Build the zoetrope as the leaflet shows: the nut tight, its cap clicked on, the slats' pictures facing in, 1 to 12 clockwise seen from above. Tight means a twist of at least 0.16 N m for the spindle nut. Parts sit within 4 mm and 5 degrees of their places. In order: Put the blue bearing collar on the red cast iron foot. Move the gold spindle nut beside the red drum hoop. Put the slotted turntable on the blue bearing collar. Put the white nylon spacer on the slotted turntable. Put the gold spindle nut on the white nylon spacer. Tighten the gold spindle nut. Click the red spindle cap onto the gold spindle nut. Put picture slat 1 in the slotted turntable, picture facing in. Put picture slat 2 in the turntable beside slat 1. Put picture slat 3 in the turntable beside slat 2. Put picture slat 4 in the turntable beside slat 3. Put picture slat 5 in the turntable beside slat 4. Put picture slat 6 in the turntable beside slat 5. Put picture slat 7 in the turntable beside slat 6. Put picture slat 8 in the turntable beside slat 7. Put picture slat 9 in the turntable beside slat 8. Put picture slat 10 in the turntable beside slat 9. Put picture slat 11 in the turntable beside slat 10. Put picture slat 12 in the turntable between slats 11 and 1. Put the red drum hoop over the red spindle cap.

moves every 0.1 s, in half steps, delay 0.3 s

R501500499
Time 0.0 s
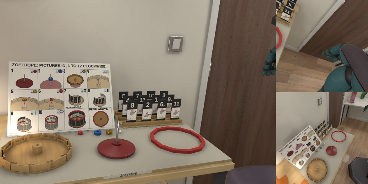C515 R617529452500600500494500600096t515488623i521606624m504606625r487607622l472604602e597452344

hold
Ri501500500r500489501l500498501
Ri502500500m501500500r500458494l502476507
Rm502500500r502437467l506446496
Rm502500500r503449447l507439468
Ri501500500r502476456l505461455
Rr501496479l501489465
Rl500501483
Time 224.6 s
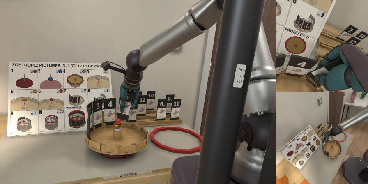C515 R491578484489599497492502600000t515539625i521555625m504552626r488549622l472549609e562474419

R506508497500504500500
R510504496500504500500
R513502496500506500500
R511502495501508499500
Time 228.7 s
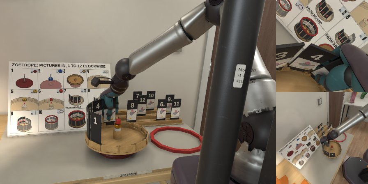C515 R477586480505600502444501583000t515539624i522556626m504553626r487549621l472549609e557482428

R501498499500500500500
hold
hold
hold
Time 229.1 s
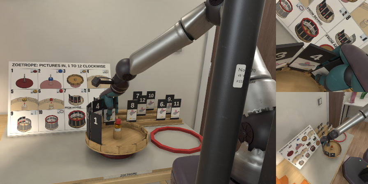C515 R477586480504600502444501583000t515539624i522556626m504553626r487549621l472549609e558481428

Rt500504499i500498500r500499500
Rt501500500i500499500m500499500r500499500
Rt500498500i500502500m500502500r500502500l500502500
Rt500496500i500505500m500505500r500505500l499505500
Rt500492499i500509499m500510499r500516501l500512500
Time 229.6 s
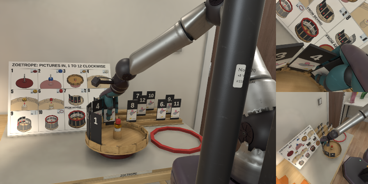C515 R477586480504600502444501583001t515539624i522556626m504553626r487549622l472549609e558482428

Rt500494500i500506500m500509500r500513500l500513500
Ri499503500r500508500
Rm500502500l501506500
hold
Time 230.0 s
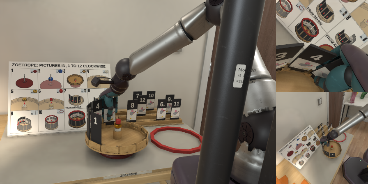C515 R477586480504600502444501583013t515533624i522562625m504560625r487559622l472557609e558482428

hold
hold
R503478497
R503452497
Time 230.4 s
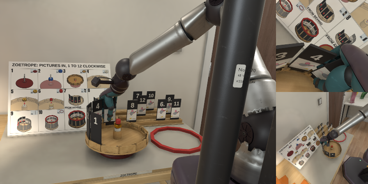C515 R477586480504600502444501583018t515530624i521563626m504563625r487563622l473566609e558482428

R503416497e537480484
R504388499
R511372503
R524370508
R556398521499502501500
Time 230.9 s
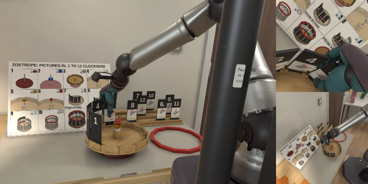C515 R477578480504600502444501583018t515530624i521563626m504563625r487563622l473566609e562478425

R587434536e570482478
R612476551499504501500e574492487
R620508556499506501500e571502499
R622524564499506501500
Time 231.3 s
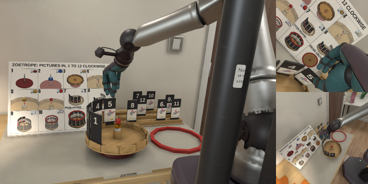C515 R482559482504600502444500583018t515530624i521563626m504563625r487563622l473566609e572473420

R617532568499506501500
R613534577500506503500
R607534583500506503500
R600534593500506503500
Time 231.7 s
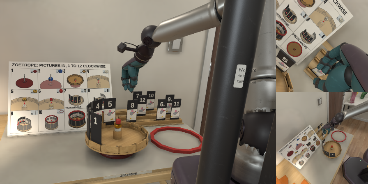C515 R498559490503600501446501584018t515530624i521563626m504563625r487563622l473566609e581474419

R594534598500504503500
R588534604500504503500e551566559
R581532602500504503500e547570558
R567526588499506501500e536562549
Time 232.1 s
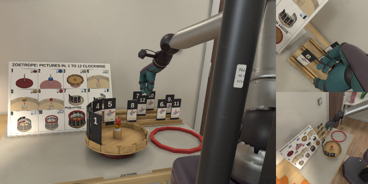C515 R516565504502600501449500586018t515530624i521563626m504563625r487563622l473566609e590478424

R554520568
R532512539
hold
R504500504
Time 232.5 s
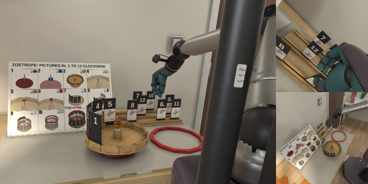C515 R529570521500600500451500587018t515530624i521563626m504563625r487563622l473566609e598489433

hold
hold
hold
R500498497501500501500
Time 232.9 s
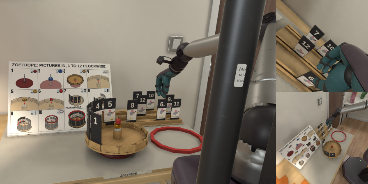C515 R533572526500600499452501588018t515530624i521563626m504563625r487563622l473566609e600493436

hold
R500508497
R500522497
R497546497501498501500
R499570499
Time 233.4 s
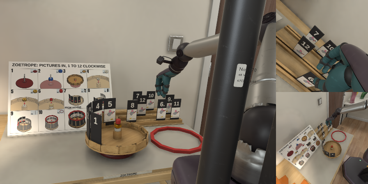C515 R533572526500600500452500588018t515530624i521563626m504563625r487563622l473566609e600493436

R500586497
R500594497500500500500
R500586497
R500574497e487528524
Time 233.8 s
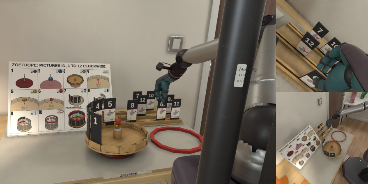C515 R533580526499600500451499587018t515530624i521563626m504563625r487563622l473566609e599495437

R501552499e493524518
Re497516511
R500510497
hold
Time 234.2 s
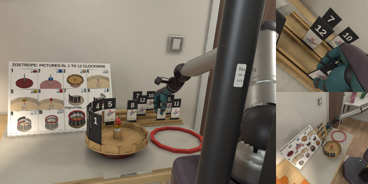C515 R533594526500600500451500587018t515530624i521563626m504563625r487563622l473566609e597499442

Rt500506500i500494500m500495500r500494500l500496500
hold
Ri500494500m500495500r500494500l500496500
Rt500505500i500493500m500495500r500494500l500496500
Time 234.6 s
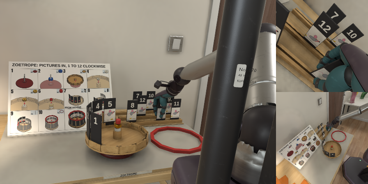C515 R533597526499600500451500587016t515531624i521562626m504562625r487562622l473565609e596501443

Rt500505500i500494500m500495500r500494500l500496500
Ri500494499m500495500r500495499l500496500
Rt500501500i500496499r500496499l500494500
Rt500506498i500494498m500500499r500496500l500492500
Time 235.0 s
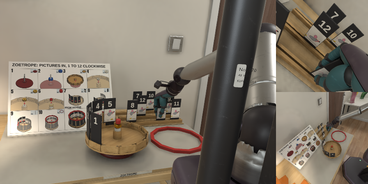C515 R533597526500600500451500587004t515537625i521555626m504556625r487555622l473560609e596501443

Rt500509497i500494498m500500499
hold
Rt500510497i499493498m500498500r501498499l500498500
Rr501497499
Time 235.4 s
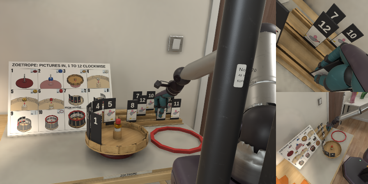C515 R533596526500600500452500587001t515538625i522554626m504553625r487550622l472551609e596501443

R501496499t500509497l500499500
R501480499
R499456496
R489426486500504500500
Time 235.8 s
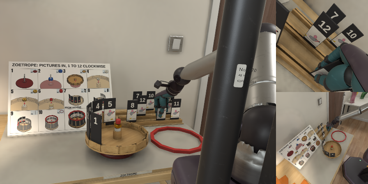C515 R533596526500600500451500587000t516538625i521554627m504552625r487549622l472549609e596501443

R474408470500510503500
R450416448498518504500e459428454
R431434428498524507500
R417454413497528508500
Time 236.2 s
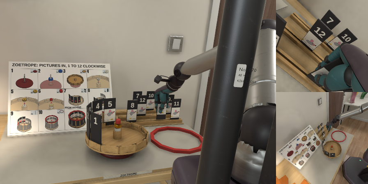C515 R532589525499600500452500588000t516538625i521554627m504552625r488549622l472549609e597498441

R410464406497530508500
R409470405497532508500
R409472405497532508500
R410474403498534510500e415454437
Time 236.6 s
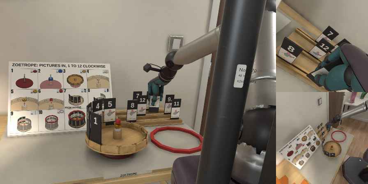C515 R518578512495600499467499594000t516538625i521554627m504552625r488549622l472549609e583482429

R412474405498532510500
R417482410500530508500
R427494421500526508500
R445512439
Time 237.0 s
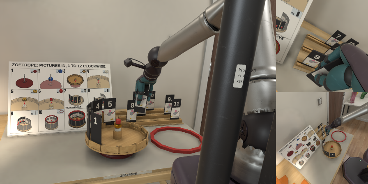C515 R505574498490600499483499598000t516538625i521554627m504552625r488549622l472549609e571474421

R463524458
R481524477
hold
hold
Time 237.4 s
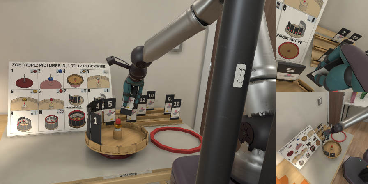C515 R493574486486599501496499600000t516538625i521554627m504552625r488549622l472549609e561471414

hold
hold
R500498497
R497498497501500499500
R497500497503500497500
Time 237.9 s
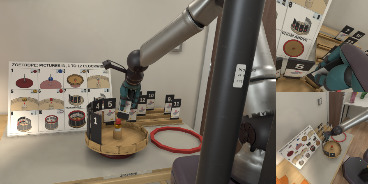C515 R491577484486599501496499600000t516538625i521554627m504552625r488549622l472549609e558472414

R500506497
R503510497
R504512496
R504512496
R503512497
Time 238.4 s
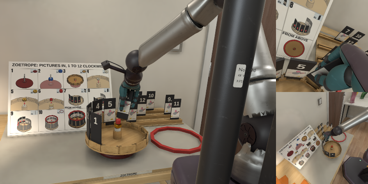C515 R490577484487599502496498600000t516538625i521554627m504552625r488549622l472549609e557472414

R503510497500502500500
R503510497
R506506497500504500500
R510504496
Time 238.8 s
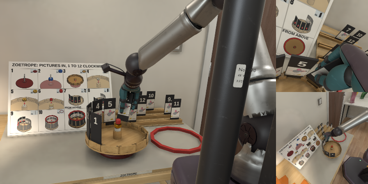C515 R490580484487599502496498600000t516538625i521554627m504552625r488549622l472549609e556473415

R511502497501506499500
R510502496501506499500m500500499r500497498
R506504494503506494500
R503506494502504490500
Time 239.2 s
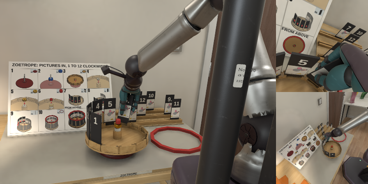C515 R491581483487599502498498600000t516538625i521554627m504552625r488549622l472549609e555473415

R499508496502502487500
R497510497500500486500
R496512496502500487500
R497514497500500489500
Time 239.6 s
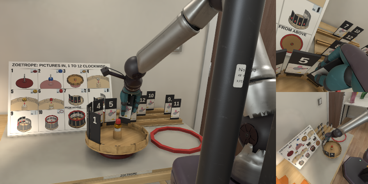C515 R492582483491600503501497600000t516538625i521554627m504552624r487548621l472549609e553473415

R497514497500500489500
R496512498500500489500
R497510497
hold
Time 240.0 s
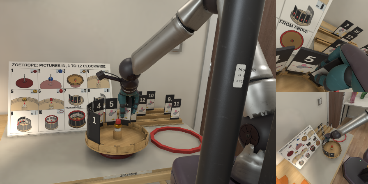C515 R491584483498600504501496600000t516538625i521554627m504552624r487548621l472549609e550475417

hold
hold
R496500498500494500500
R487500498500486500500
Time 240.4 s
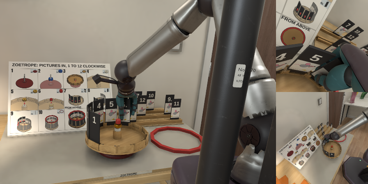C515 R491586483503600504501496600000t516538625i521554627m504553624r487548621l472549609e549476418

R479498498500476500500e508504511
R472498497500468500500
R468498495500462500500
R466500494500460500500
